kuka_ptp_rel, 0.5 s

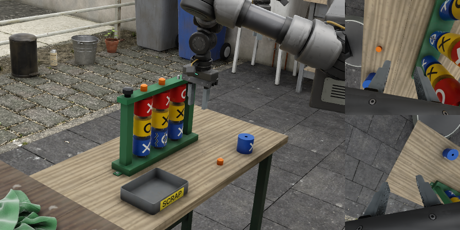R joints 145 44 -128 132 -68 31 145, 394 -311 368, 0 0 -100, -42 91 0, 50. L joints 109 12 -116 107 -64 12 76, 485 99 208, 0 -1 -100, 96 -29 0, 44. Torso joints 729. Base. Camera 56 1536 783, 31 -87 -38, -93 -36 6

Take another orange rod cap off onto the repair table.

R: PTP_REL {A1 -0.05, A2 -0.06, A3 0.01, A4 -0.05, A5 0.02, A6 0.00, A7 0.01}
L: PTP_REL {A1 8.08, A2 -3.80, A3 -3.64, A4 -20.64, A5 -3.84, A6 16.57, A7 -16.94}
